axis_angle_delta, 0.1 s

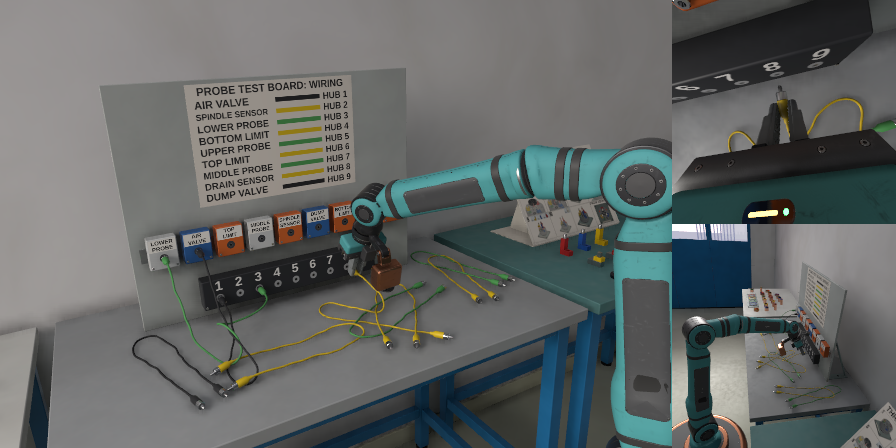R 752 -23 69, 41 -19 -89, -42 -91 0, 13. Base. Camera 12 948 582, 61 -74 -30, -78 -62 -5

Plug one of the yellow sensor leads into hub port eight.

position: 1.3 -0.6 0.0; rotation: -0.25 -0.86 -0.44 0.1; gripper: 0.0
base: 0.0 0.0 0.0
